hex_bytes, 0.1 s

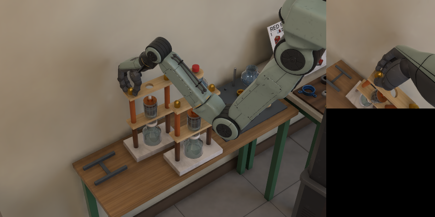R -149 1160 1355, -5 100 -3, -71 -2 71, 22, tips 19 34 149, 31 74 151, 8 75 150, -14 50 68. Base. Camera 1509, -2 68 73, 100 2 0

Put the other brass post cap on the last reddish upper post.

8028007DF800800800BC48008008008008008008008008008007F881F800800800
